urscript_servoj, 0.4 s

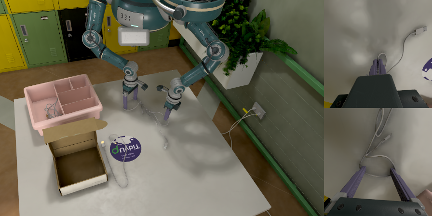R joints 43 -1 -104 79 -136 73 13, 187 37 763, 0 0 -100, 98 -18 0, 74. L joints 62 63 -118 105 -119 40 -42, 219 257 789, -1 -12 -99, 99 -14 1, 3. Torso joints 632. Camera 1058 471 1762, -66 -19 -72, -38 92 10
servoj([0.7570, -0.0165, -1.8177, 1.3728, -2.3670, 1.2675, 0.2336]) # right
rq_move(20) # right
servoj([1.0791, 1.0979, -2.0518, 1.8342, -2.0813, 0.7024, -0.7352]) # left
rq_move(245) # left
set_torso([0.632])

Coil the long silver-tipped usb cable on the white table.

servoj([0.7568, -0.0175, -1.8179, 1.3715, -2.3670, 1.2674, 0.2335]) # right
rq_move(19) # right
servoj([1.0883, 1.1201, -2.0523, 1.8214, -2.0897, 0.7307, -0.7515]) # left
rq_move(255) # left
